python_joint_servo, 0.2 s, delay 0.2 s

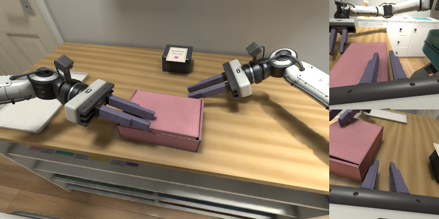R joints 71 32 -71 70 -50 67 -74, 543 -11 41, -10 88 -47, 99 11 0, 29. L joints 92 72 -110 115 -11 49 -88, 365 96 92, -8 -97 -23, -98 3 19, 29. Torso joints 215. Base. Head 10 48. Camera 148 14 382, 66 12 -74, 17 -98 0
right.servo_j([1.237, 0.563, -1.233, 1.214, -0.873, 1.168, -1.290])
right.gripper.move(0.029)
left.servo_j([1.614, 1.259, -1.913, 2.008, -0.194, 0.856, -1.537])
left.gripper.move(0.029)
torso.move(0.215)
base.move(0.000, 0.000, 0.000)
head.move(0.174, 0.836)

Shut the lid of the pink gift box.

right.servo_j([1.236, 0.563, -1.233, 1.213, -0.873, 1.168, -1.291])
left.servo_j([1.590, 1.248, -1.918, 1.994, -0.196, 0.855, -1.550])
head.move(0.172, 0.833)
